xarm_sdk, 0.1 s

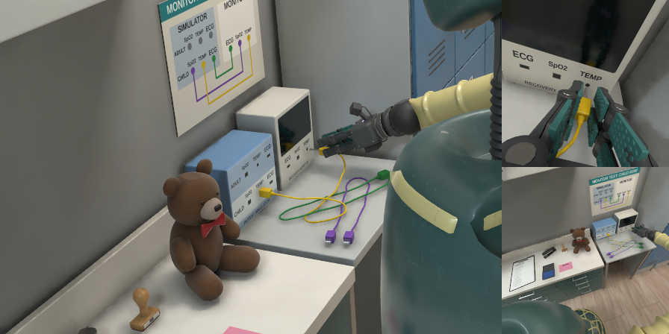R 1019 -378 71, 77 48 -41, 53 -85 0, 18. Base. Camera -629 703 905, 81 -42 -41, -50 -86 -10
arm.set_servo_cartesian([1018.7, -377.6, 70.6, 179.8, -65.7, 32.2])
arm.set_gripper_position(136)
base.move(0.0, 0.0, 0.0)

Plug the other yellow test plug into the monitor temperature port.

arm.set_servo_cartesian([1023.6, -376.3, 70.9, 179.3, -65.5, 33.1])
arm.set_gripper_position(1)
base.move(-0.1, 0.0, 0.0)
